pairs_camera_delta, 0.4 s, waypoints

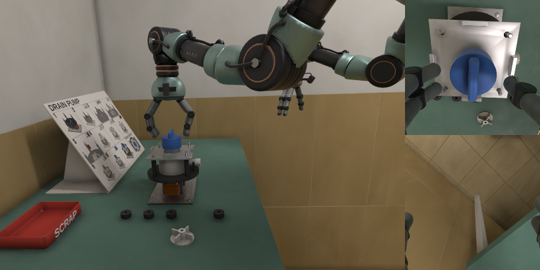R 353 -102 1068, 3 97 24, -72 19 -66, 126, tips 0 -75 146, 12 74 147, -12 74 147. L -88 -11 748, 2 97 24, 100 -1 -5, 67, tips 0 43 145, 12 -42 146, -12 -42 146. Base. Camera 349, -3 -97 -24

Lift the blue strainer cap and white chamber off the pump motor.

R: position x=+0 y=+0 z=+0 | L: position x=+1 y=+18 z=+5 rotation rx=+0.2 ry=-0.1 rz=+0.0 grip=+1 thumb thumb_x=+0 thumb_y=+0 thumb_z=+0 index index_x=+0 index_y=+0 index_z=+0 middle middle_x=+0 middle_y=+0 middle_z=+0 | base forward=+0 left=+0 turn_left=+0.0
